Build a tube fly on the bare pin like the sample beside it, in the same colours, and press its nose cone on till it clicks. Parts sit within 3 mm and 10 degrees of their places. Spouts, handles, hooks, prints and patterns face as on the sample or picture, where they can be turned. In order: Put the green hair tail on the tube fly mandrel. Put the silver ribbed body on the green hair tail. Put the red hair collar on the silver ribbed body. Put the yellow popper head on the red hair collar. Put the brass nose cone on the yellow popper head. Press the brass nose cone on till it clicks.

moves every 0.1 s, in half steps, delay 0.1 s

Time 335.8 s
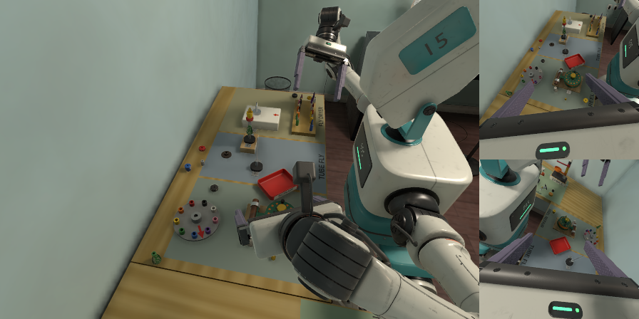C543 R562607437479562424404472504128e606625523 L517608330490567574597492521128e588598262

hold
R500496500 L500496500
R500484500e500484500 L500484500e500484500
R500468500e502468501 L500468500e500468500
R500456500e498458499 L500456500e499456502
R500450500e492456498 L500450500e499452504
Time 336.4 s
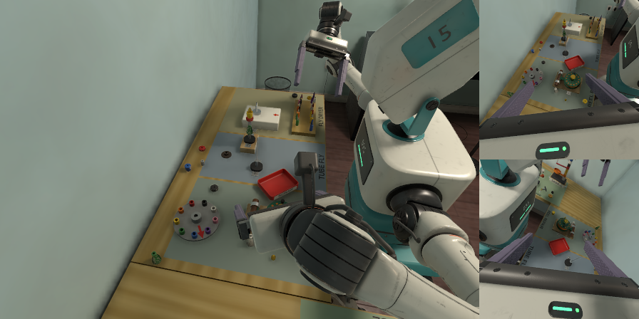C543 R562602437479562424404472504128e606621523 L517602330489567574597492521128e588594263

R500454500e496458499 L500454500e499456502
R500458500e500460500 L500458500e500460500
R500462500e502460501 L500462500e501462498
R500460500e502460501 L500460500e501460498
R500458500e502458501 L500460500e500458500
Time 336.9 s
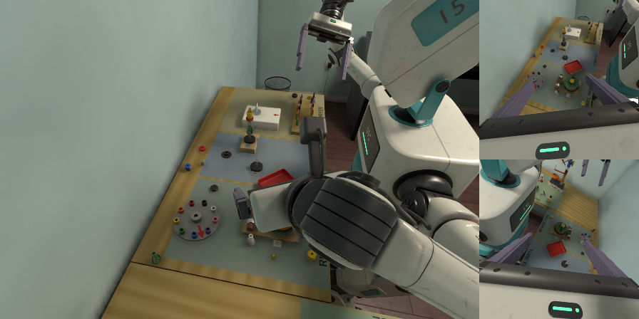C543 R562590437479562424404472504128e605609523 L517590330490567574597492521128e588582263

R500462500e502460501 L500462500e500460500
R500472500e508466502 L500470500e501468496
R500486500e510480503 L500486500e500484494
hold
hold
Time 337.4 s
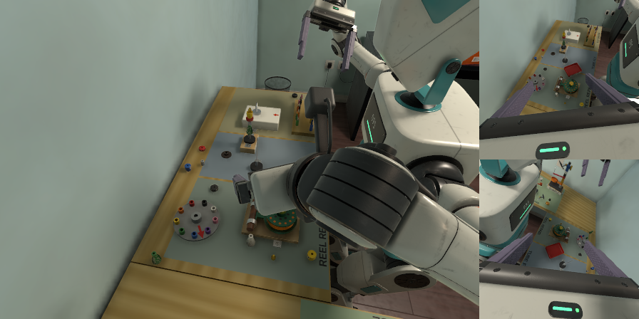C543 R562582437479562424404472504128e606600523 L517583330490567574597492521128e588573262

hold
hold
L499510497500498500460
L497526495500498500460
L495548490500496500460
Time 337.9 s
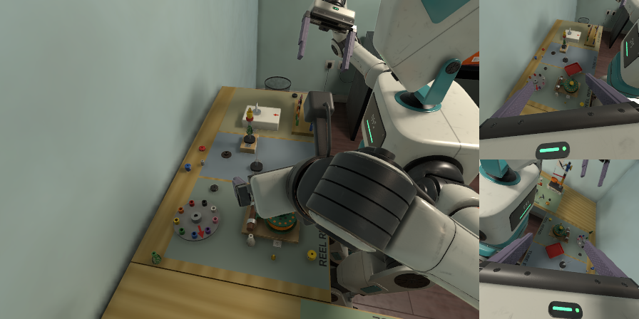C543 R562582437479562424404472504128e606600523 L517584330489567573597492522125e588574262

L492568487498492499460
L492572487498492499460
L492566487498494499460
L491564489498494499465e500558487
L490564491498492499500e515530492
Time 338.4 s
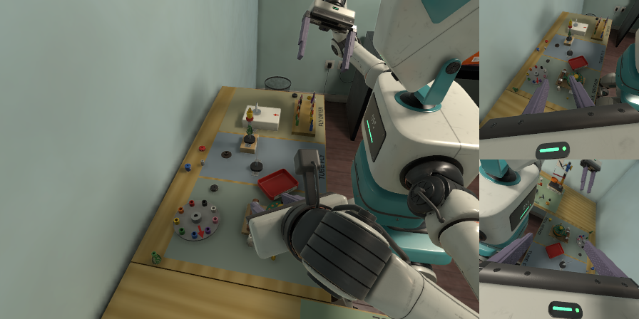C543 R562582437479562424404472504128e606600523 L515602326485567572596492528040e587591256

L488564490498492499500
L486566490496490499500
L478578489497486497500
L470590489496482499500
L459594491496478499500
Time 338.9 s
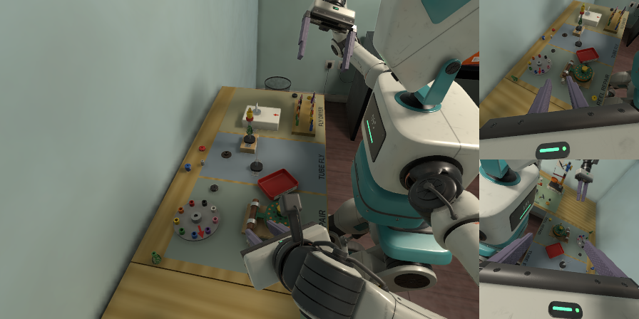C543 R562582437479562424404472504128e606600523 L510622324478569569592491538037e594592255

L449590495494476498500
L439582502494472498500
L429572507494468498500
L423558512492466498500
L417544516492466498500
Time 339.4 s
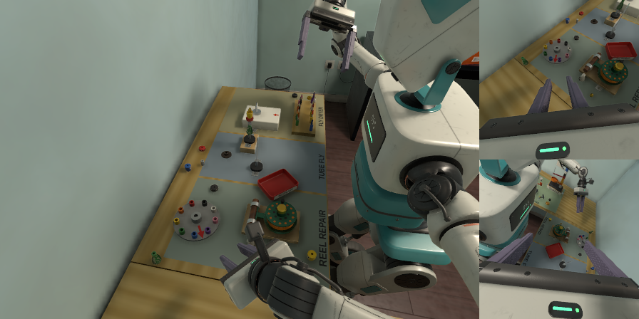C543 R562582437479562424404472504128e606600523 L493645324463573558580492560037e589595255

L414530519494464498500
L412518519494462498500
L409510522494462500500
L411506525494462500500
L413504525492464498500
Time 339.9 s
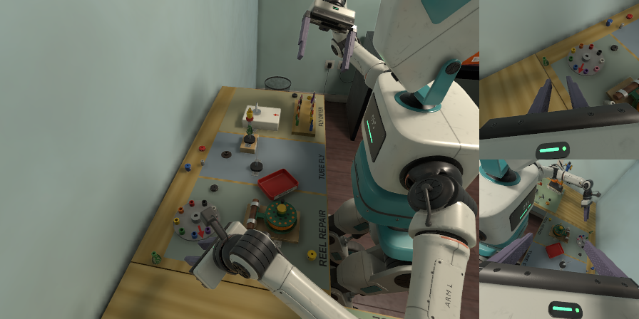C543 R562582437479562424404472504128e606600523 L470652330449577539556495583037e567623263

L413504523492464498500
L413506523494464498500
L418510523494466498500
L431526519494474500500
L448540513496482501500
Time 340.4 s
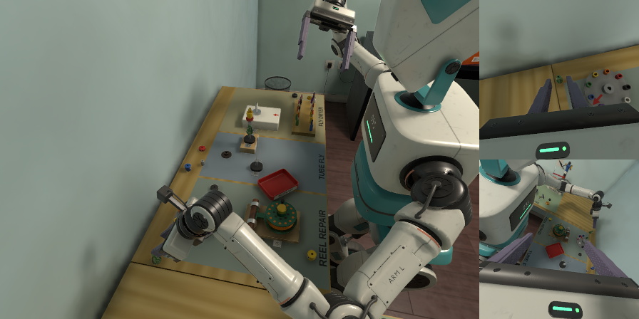C543 R562582437479562424404472504128e606600523 L447655337442580517527499596037e544631284

L467540506
L483530501500496500500
L494516500
hold
hold
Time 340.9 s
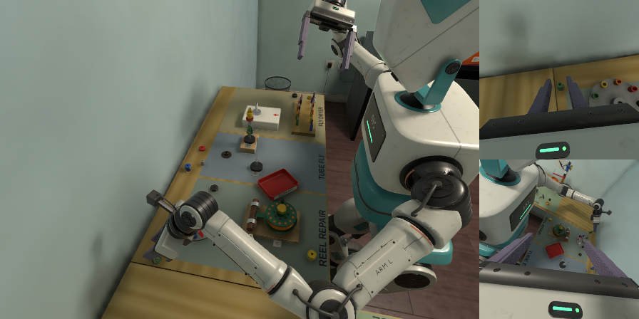C543 R562582437479562424404472504128e606600523 L441663338441580513521500598037e540633291

L501500498
hold
hold
L497508501
L496516501
L493522502
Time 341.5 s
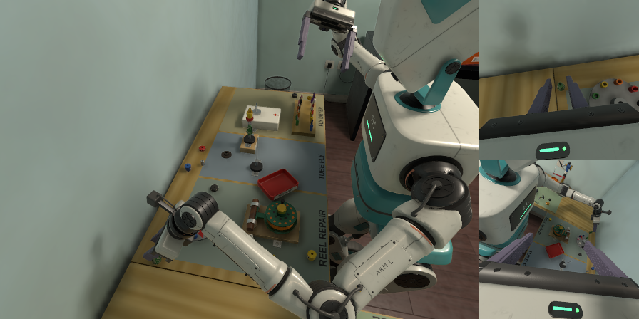C543 R562582437479562424404472504128e606600523 L440663338441580513521500598037e540633291

L493522502
L495520503
L496516501
L498510499
hold
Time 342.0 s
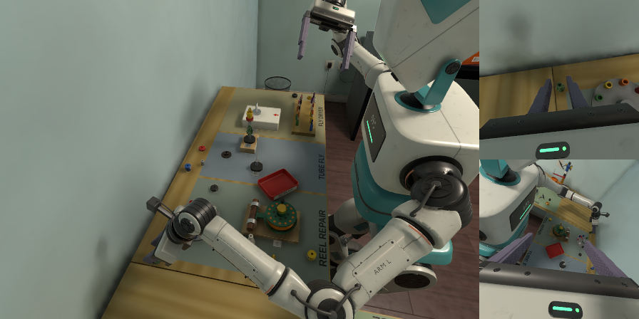C543 R562582437479562424404472504128e606600523 L439669338441580513521500598037e540635292

hold
L500500500500500500471
hold
hold
hold
hold
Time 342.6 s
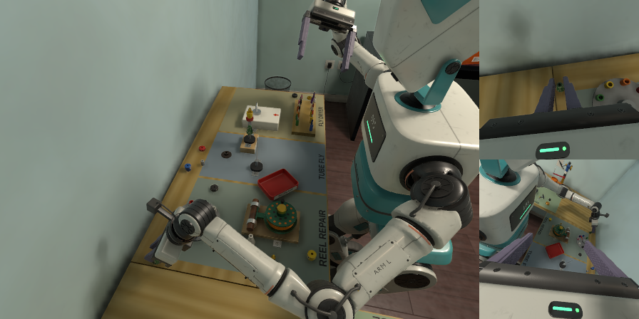C543 R562582437479562424404472504128e606600523 L439669338442580513521500598012e540636292

hold
L500500500500500500496
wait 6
L500486500
L503470505
L517456520500504500500
L532450539500508500500
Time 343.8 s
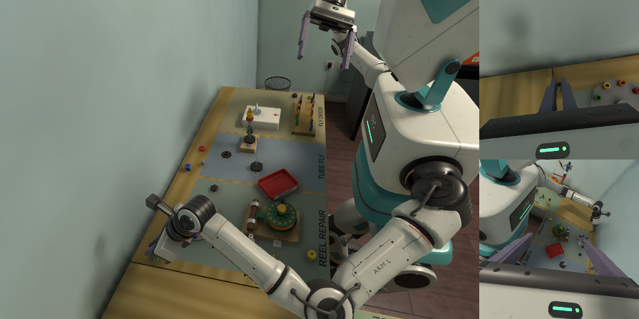C543 R562582437479562424404472504128e606600523 L440665339442580513521500598012e540634292

L549452559500512500500
L560460575500516500500
L563464580500518500500
L565464581501518498500
L565464581501518498500
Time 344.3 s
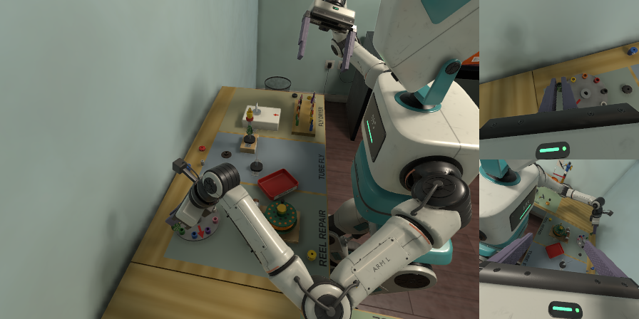C543 R562582437479562424404472504128e606600523 L454653358443580520534500594012e538632293

L565464581501518498500
L565464581500518500500
L565464581500518500500
L564464578501518498500
L564464578501518498500
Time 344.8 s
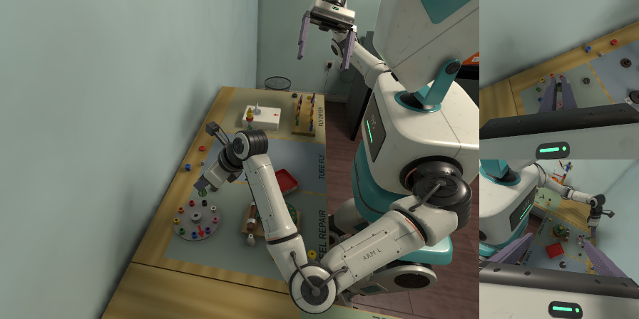C543 R562582437479562424404472504128e606600523 L472643380447580530550501587012e534630301

L565464581500518500500
L565464581500516500500
L566464579501516498500
L566464579501518498500e481460548
L566464579500518500500e483454549
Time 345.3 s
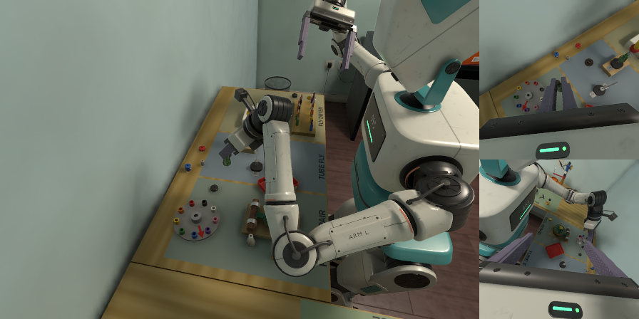C543 R562582437479562424404472504128e606600523 L491633402453580538563500578012e527625315

L564466576500518500500e486452552
L558480570501514498500e490458539
L547494557501512498500
L532508537
L517518520
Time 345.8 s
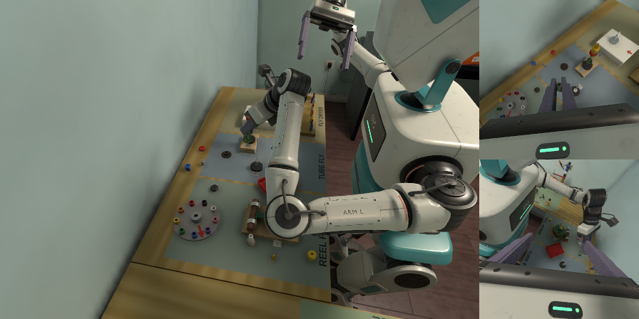C543 R562582437479562424404472504128e606600523 L506627421459581543573500568012e524613328

L508514509
L501504503
hold
hold
L505502506
L512502514
